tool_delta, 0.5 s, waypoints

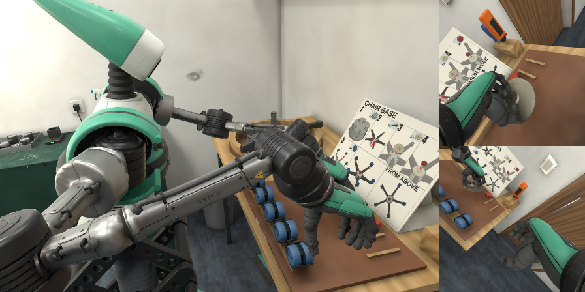R 148 373 404, -1 100 0, 90 1 43, 49, tips 15 15 124, 21 79 125, 4 79 125, -13 80 122, -28 81 109. L 272 537 751, 0 100 0, -96 0 29, 16, tips 17 -24 107, 18 -68 108, 6 -44 65, -9 -41 58, -21 -40 52. Base. Camera 637, -4 41 91, 100 9 0

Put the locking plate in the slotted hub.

R501500500500500500501t500500500r500500500l500500500 L388544470499500479485t501489496i502511495m500499498r499498498l500498499 B500500500
